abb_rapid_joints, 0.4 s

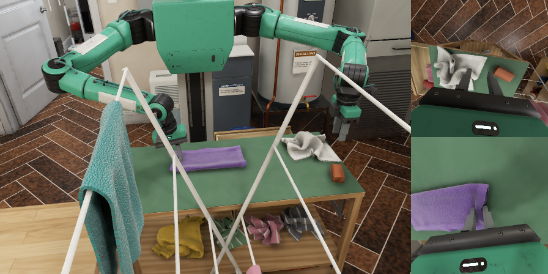R joints 78 38 -97 106 80 -69 70, 539 -110 857, 1 17 -99, -1 -99 -17, 16. L joints 72 60 -72 89 -98 94 116, 605 437 946, -5 0 -100, 100 -2 -5, 38. Torso joints 652. Base. Camera 1498 -81 1531, -85 7 -53, 10 99 -4
T_ROB_R: MoveAbsJ [78.0,37.7,-97.2,105.6,79.9,-69.3,69.7], vmax, fine, tool0;
T_ROB_R: g_MoveTo 16.4;
T_ROB_L: MoveAbsJ [71.6,60.5,-72.2,89.5,-97.7,94.1,116.5], vmax, fine, tool0;
T_ROB_L: g_MoveTo 37.5;
Set_torso [651.8];
Set_base [0.0,0.0,0.0];

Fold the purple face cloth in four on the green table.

T_ROB_R: MoveAbsJ [77.8,37.3,-97.1,105.4,80.0,-69.2,69.9], vmax, fine, tool0;
T_ROB_R: g_MoveTo 10.9;
